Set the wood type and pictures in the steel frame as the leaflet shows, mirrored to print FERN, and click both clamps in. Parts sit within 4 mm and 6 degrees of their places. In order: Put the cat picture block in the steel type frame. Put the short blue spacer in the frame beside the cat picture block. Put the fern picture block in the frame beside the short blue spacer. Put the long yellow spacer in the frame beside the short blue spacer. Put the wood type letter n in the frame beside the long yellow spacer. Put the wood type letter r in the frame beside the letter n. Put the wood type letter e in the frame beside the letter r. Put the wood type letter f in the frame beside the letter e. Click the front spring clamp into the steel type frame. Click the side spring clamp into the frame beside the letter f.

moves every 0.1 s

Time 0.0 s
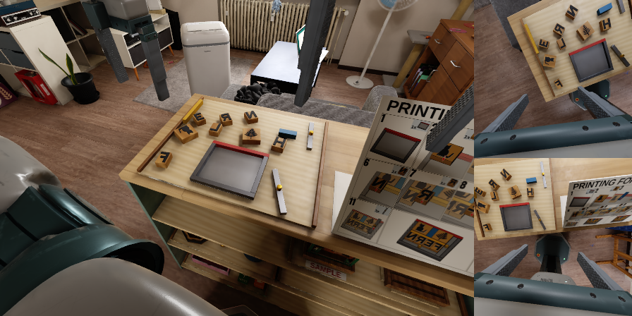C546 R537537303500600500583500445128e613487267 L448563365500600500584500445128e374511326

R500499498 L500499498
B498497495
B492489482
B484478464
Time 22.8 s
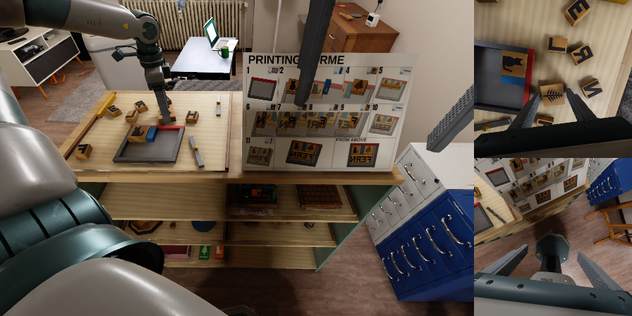C546 R537537303500600500583500445128e612487267 L440612408500600500470500595068e390514346

hold
L500498499501501500484
hold
hold
hold
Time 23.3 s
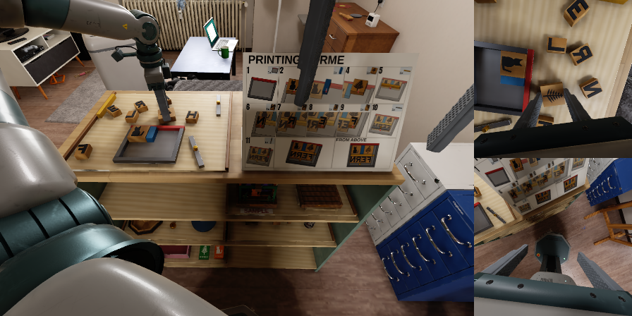C546 R537537303500600500583500445128e612487267 L440612409500600500471500596055e390514345

hold
L501499498500499500496
hold
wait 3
L500494499
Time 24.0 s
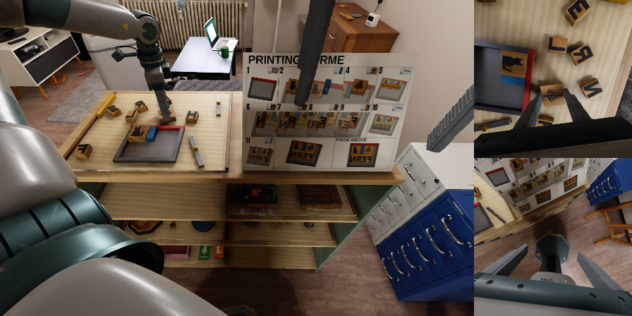C546 R537537303500600500583500445128e612487267 L440612408500600500470500595055e390514346

L500488499
L500477498
L500468495500501500500
L502469486500504500500
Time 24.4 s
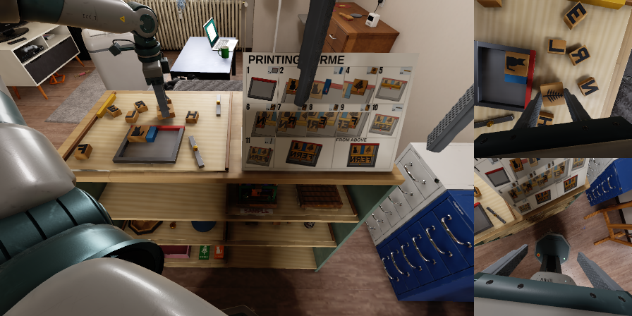C546 R537537303500600500583500445128e612487267 L440606408500600500470500595055e390512344

L504475474500508500500
L507486456500514500500
L509493442499518500500
L509498439499519500500
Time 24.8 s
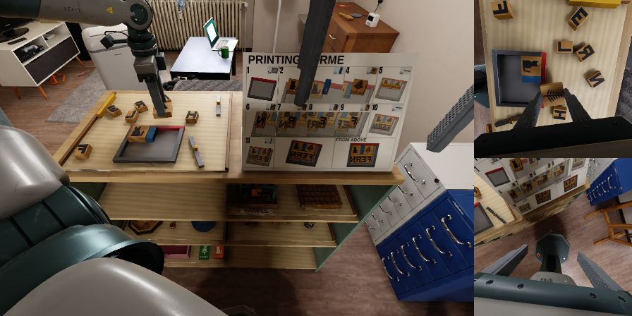C546 R537537303500600500583500445128e612487267 L442600397500600501483499599055e383512337

L508500446499517501500
L506503462499512501500
L504505478
L502507490499503500500
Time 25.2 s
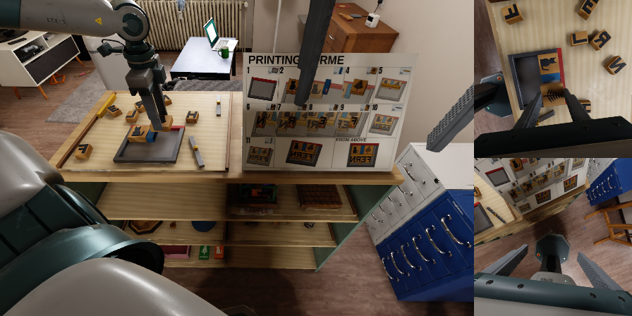C546 R537537303500600500583500445128e612487268 L445601383499600501499499600055e378514333

L501507496
L500505498
hold
L500500498
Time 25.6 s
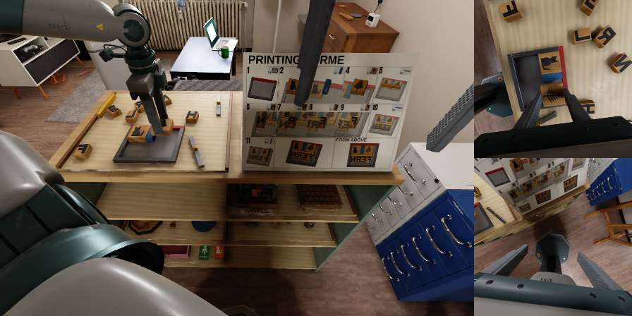C546 R537537303500600500583500445128e612487267 L445603382500600500500500600055e378515333

hold
hold
L500499499
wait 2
L500503499
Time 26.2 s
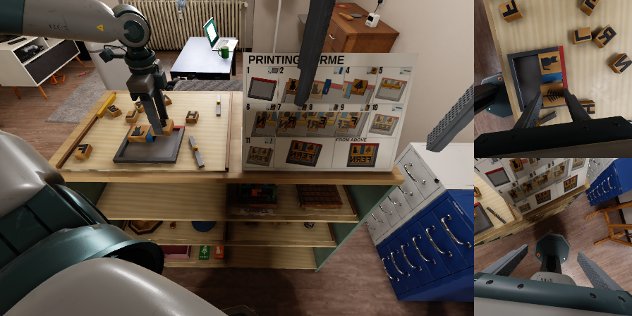C546 R537537303500600500583500445128e612487267 L445604382500600500500500600055e378515333

L500509500500500499500
L499514500
L499516500
L500514499
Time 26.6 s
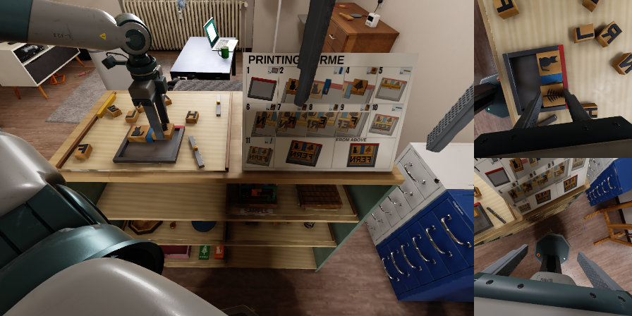C546 R537537303500600500583500445128e612487267 L444609382501600500500500600055e378518334

L500511499
L499505500
L497502502
hold
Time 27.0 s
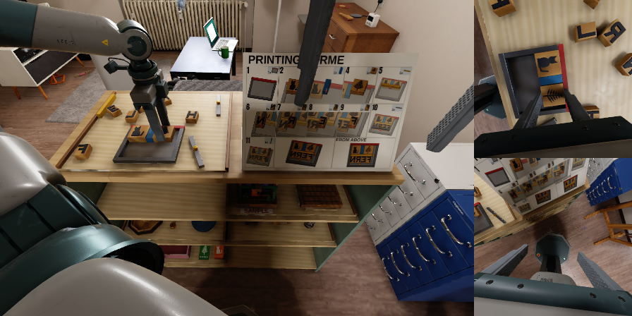C546 R537537303500600500583500445128e612487267 L444611383501600500500500600055e377519335

L497499501500500500510
L498499500501500500507
L499499500
hold
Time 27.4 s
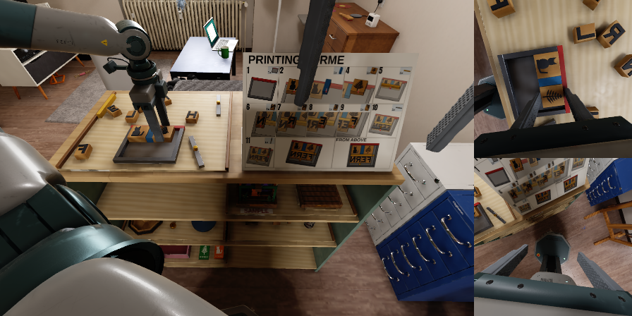C546 R537537303500600500583500445128e612487267 L444611383501600500500500600062e377520335

hold
hold
L500494498
L500489499
L498479500500499500500
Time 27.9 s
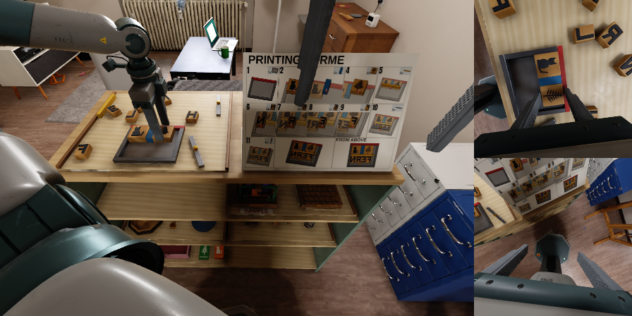C546 R537537303500600500583500445128e612487267 L444609383501600500500500600062e377519334

L495471502500496500500
L484472509500488501500
L471478517500479501462
L454488528500467500500
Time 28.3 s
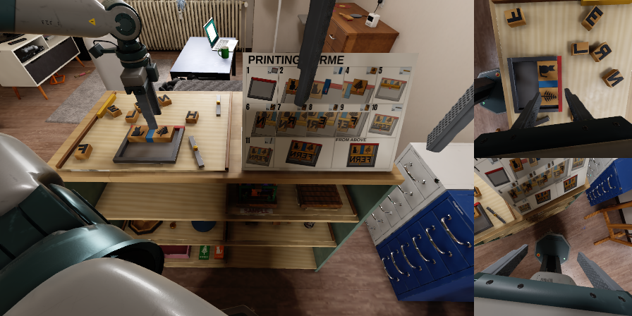C546 R537537303500600500583500445128e612487268 L437601387501600500485500599045e376516331

L441494537500458500500
L433497542500452500500
L430498544500450501500
L429498545500449501500
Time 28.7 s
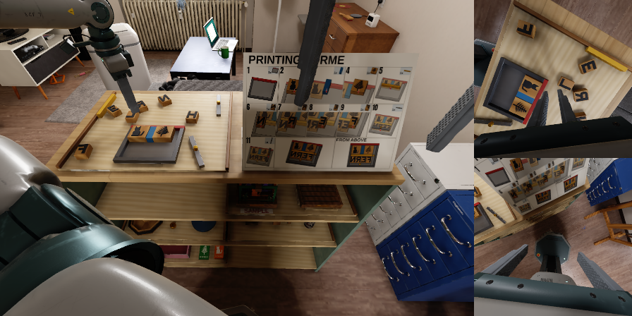C546 R537537303500600500583500445128e613487267 L416600401502600500436501577024e374516328

L429498545500448502500
L429499545500449502500
L431499543501450502500
L439500538501456502500
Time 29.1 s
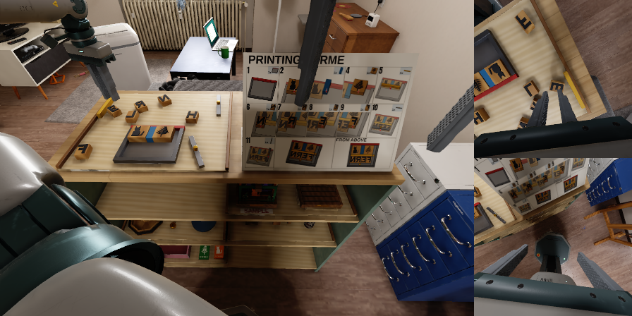C546 R537537303500600500583500445128e613487267 L392600416501600499404501528024e376518333

L450501531501464501500
L467502520501476501500
L482504511501487501500
L493505504
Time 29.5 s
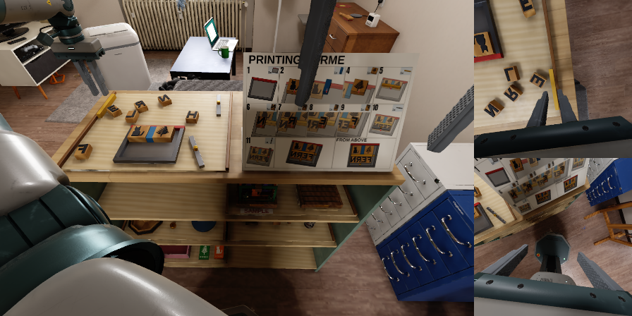C546 R537537303500600500583500445128e613487267 L381601423501600499400501501024e380521338

L498505500
L500504499
hold
L501501498
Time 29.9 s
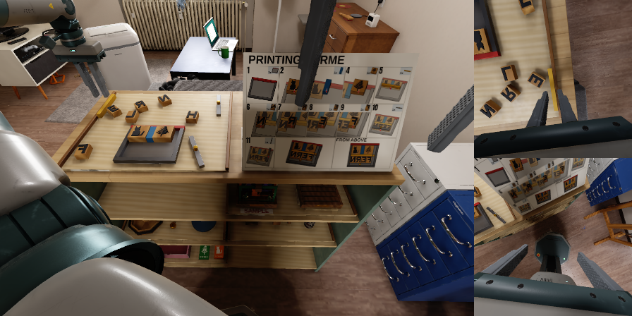C546 R537537303500600500583500445128e613487267 L381603424500600500400500500024e380522339

hold
hold
hold
L500503498
L500509498
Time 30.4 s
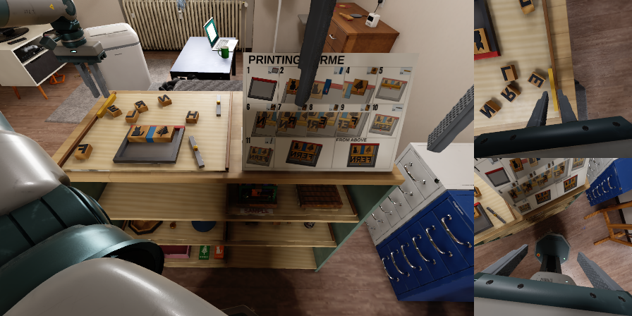C546 R537537303500600500583500445128e613487267 L381604424500600500400500500024e380522339

L500515498
L500517499
L500516499
L500513498
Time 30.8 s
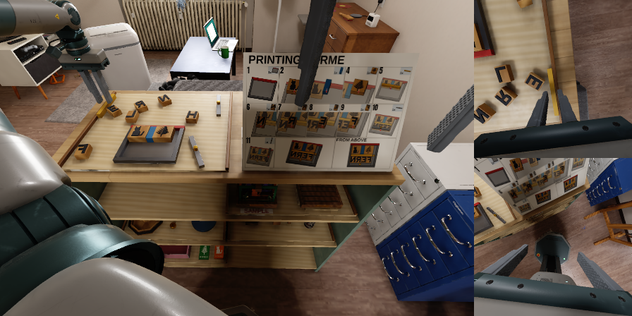C546 R537537303500600500583500445128e613487267 L381610424500600500400500500024e380525340

L500508498
L500504498
hold
hold
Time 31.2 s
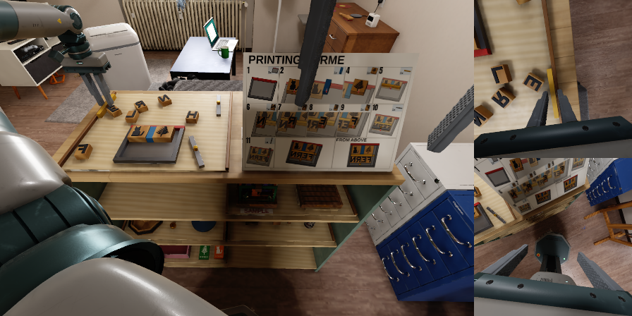C546 R537537303500600500583500445128e613487267 L381612424500600500400500500024e380526340

hold
L500498498500500500485
hold
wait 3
L501499497501500500497
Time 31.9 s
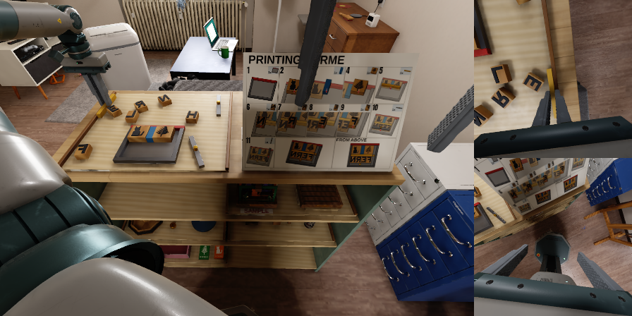C546 R537537303500600500583500445128e613487267 L381612424500600500400500500012e380526340

hold
hold
L500498498500500500500
hold
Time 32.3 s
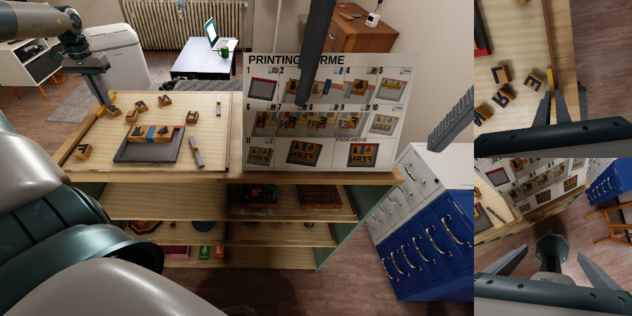C546 R537537303500600500583500445128e613487267 L381612424500600500400500500011e379526340

hold
hold
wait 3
L501498497
hold
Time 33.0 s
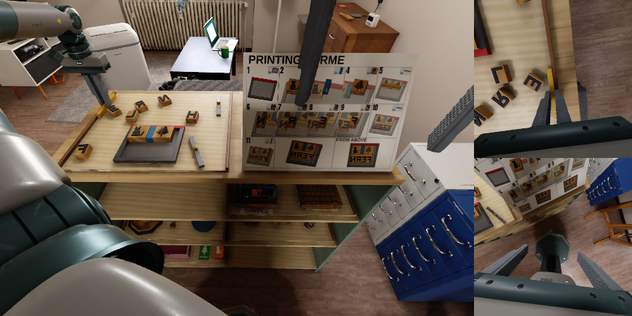C546 R537537303500600500583500445128e613487267 L381612424500600500400500500011e379526340

hold
hold
L500494498
L500488498
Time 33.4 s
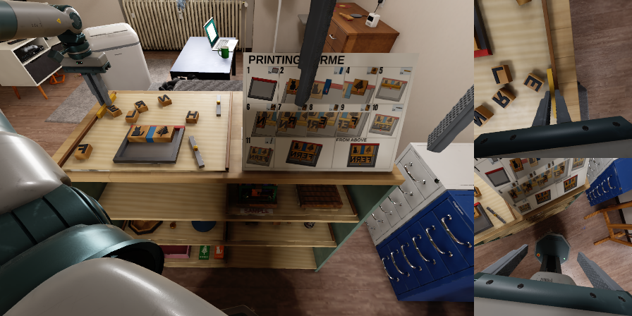C546 R537537303500600500583500445128e613487267 L381611424500600500400500500011e379526339

L501477498
L503468496500502500500
L510468488500508500500
L519475478500516500500e493482484
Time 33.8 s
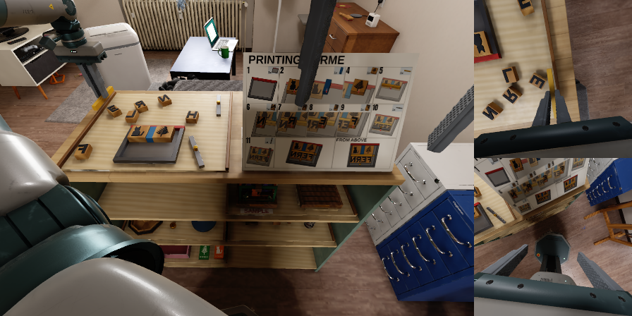C546 R537537303500600500583500445128e613487267 L382602422500600500400500505011e379522338

L533486464500527500500e488479476
L544493453500537500500e487476471
L554497443499545500500e486479469
L560498437499550500500
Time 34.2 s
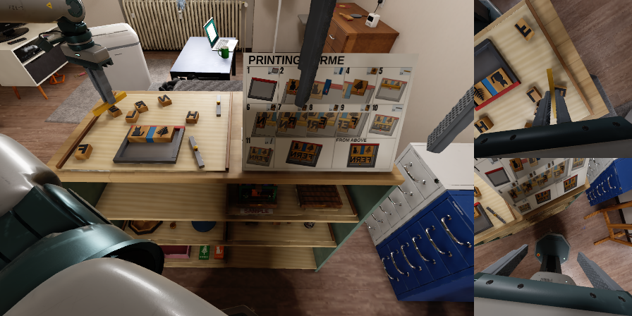C546 R537537303500600500583500445128e613487267 L397600407500600501411499546011e375514328

L563499434499553500500
L565499433499554500500
L564499434499554499500
L563499435499553499500
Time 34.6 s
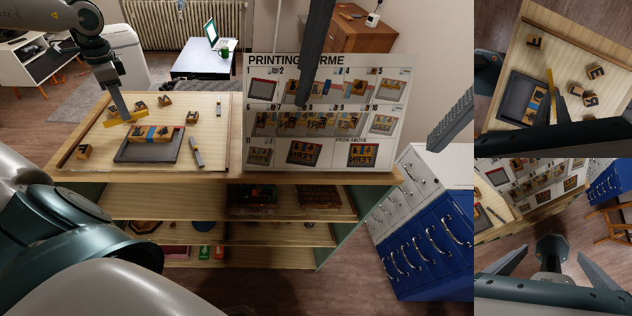C546 R537537303500600500583500445128e613487268 L419600386499600501454499589011e372509320

L557500441499547499500
L548501450499540500500
L534502465499527500500
L520505480498516499500
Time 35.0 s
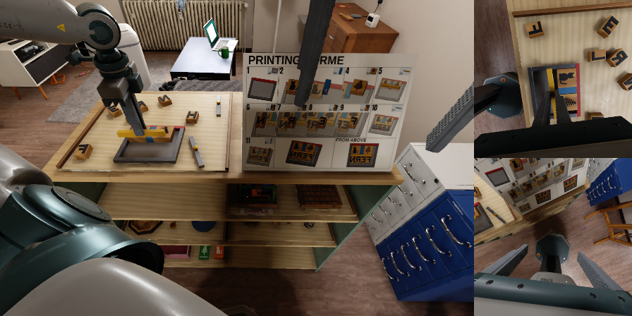C546 R537537303500600500583500445128e612487268 L434601371499600501496499600011e371509319

L509506491499507499500
L503507496
L501505498
L501503498
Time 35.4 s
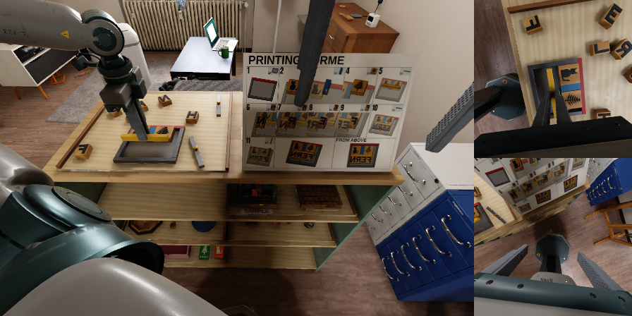C546 R537537303500600500583500445128e613487268 L435603370500600501500499600011e371511320

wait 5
L500499499
hold
hold
L500504500
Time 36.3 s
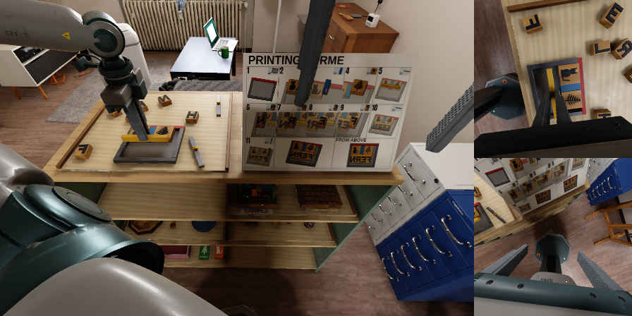C546 R537537303500600500583500445128e613487268 L435604370500600500500500600011e370512320

L500510500
L500515500
L500517500
L500514499
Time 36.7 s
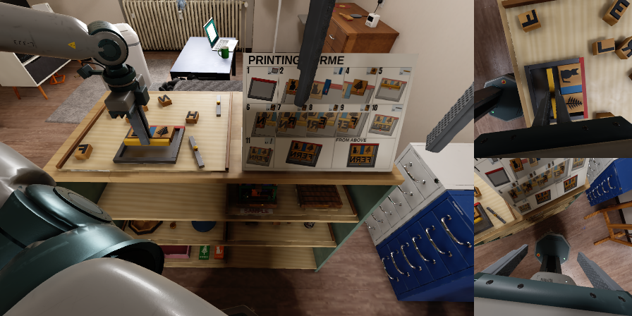C546 R537537303500600500583500445128e613487268 L435609370500600500500500600011e370514322

L500511499
L498506499
L497502499
hold
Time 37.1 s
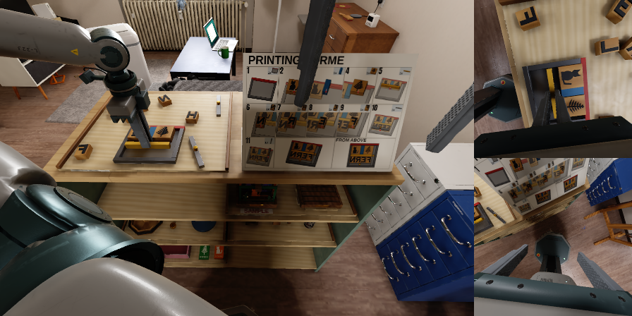C546 R537537303500600500583500445128e612487268 L434611371500600500500500600011e370515322

L498499498500499500504
hold
L500498497
L500494498
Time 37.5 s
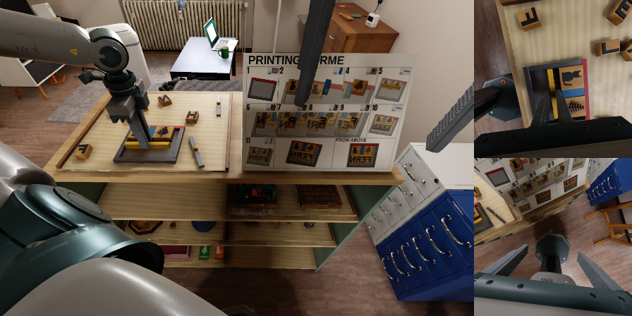C546 R537537303500600500583500445128e613487268 L434611370500600500499500600015e370515322

L500490497
L500489494
L500492488
L500497482
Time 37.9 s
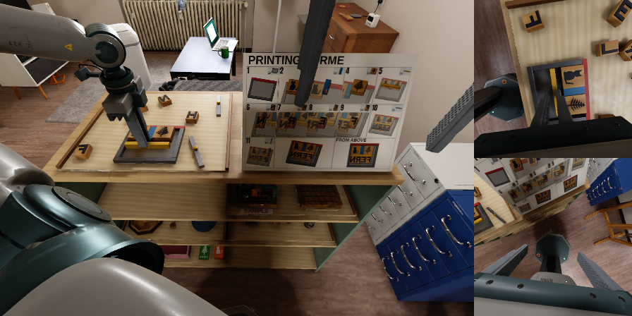C546 R537537303500600500583500445128e612487268 L434609368500600500499500600015e370513320

L500501478
L500507482
L500511490
L501511501
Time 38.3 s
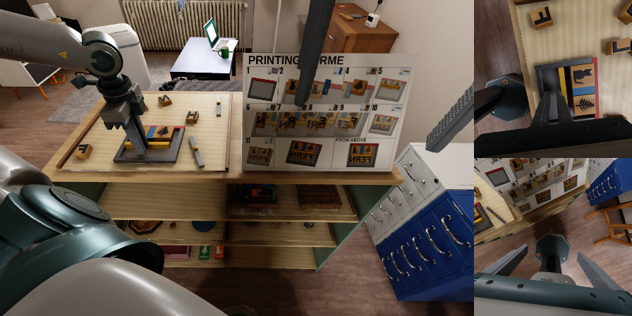C546 R537537303500600500583500445128e612487268 L434611364500600501499499600015e370511318

L500507507
L500502511
L500500512
L501499509
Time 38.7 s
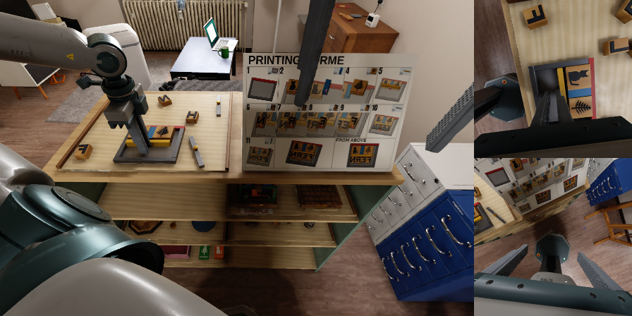C546 R537537303500600500583500445128e612487268 L434613367500600500499500600015e370514321

L501499506
hold
hold
L500499499
L500499497
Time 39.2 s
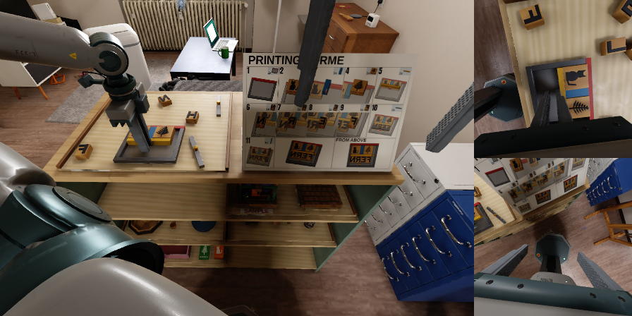C546 R537537303500600500583500445128e613487268 L434613368500600500499500600015e370515322

hold
hold
hold
hold
L500494498
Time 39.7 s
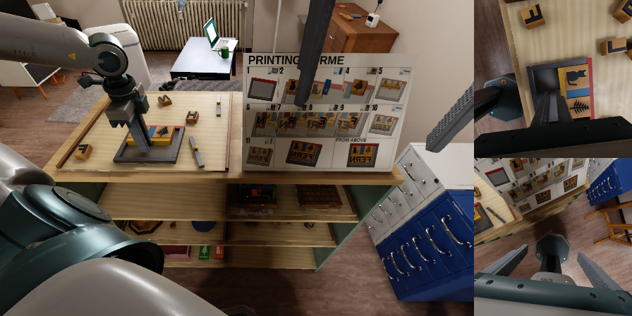C546 R537537303500600500583500445128e613487268 L434613368500600500499500600015e370515321

L500488499
L500476500500501500500
L500468505500503500500e502488494
L500468519500509500500
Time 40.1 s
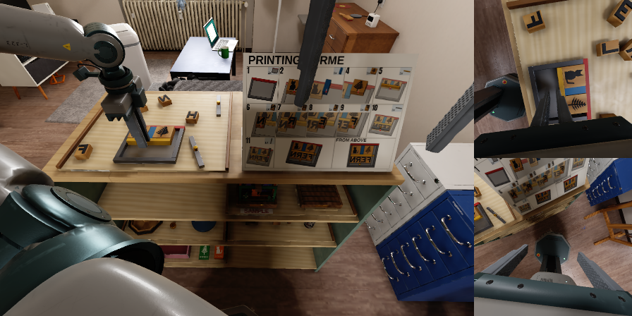C546 R537537303500600500583500445128e613487268 L434607368500600500500500600015e370512319

L500476534500515500532
L500486549500520500500
L500494557500523500500
L499498559500524500500e512538538
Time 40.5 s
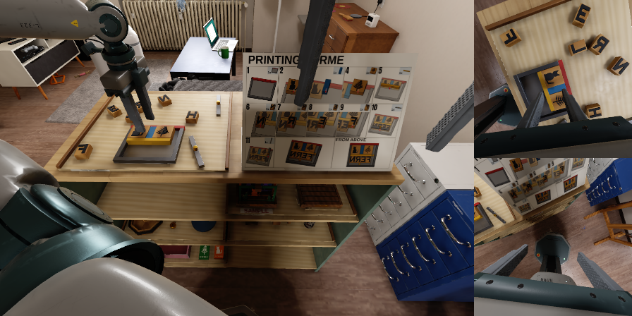C546 R537537303500600500583500445128e612487268 L434600383500600500520500598047e372517327

L499499555500523500500
L499499550501522500500e523503530
L499499547501521500500e531477525
L499498552502522500500e542463527
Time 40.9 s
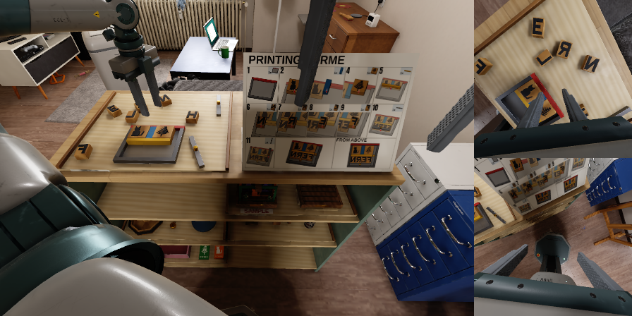C546 R537537303500600500583500445128e613487267 L433601400500600499545501589047e379521337

L500498561502525500500e555459533
L500498568502528500500e562468538
L501499567502527500500e557486538
L501500556502523500500
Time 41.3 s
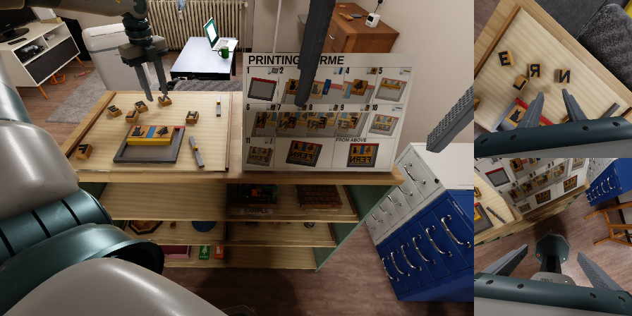C546 R537537303500600500583500445128e612487267 L432601422500600499569501572047e396510348

L501502537502515500500
L500504519502508500500
L500505506
L500504501
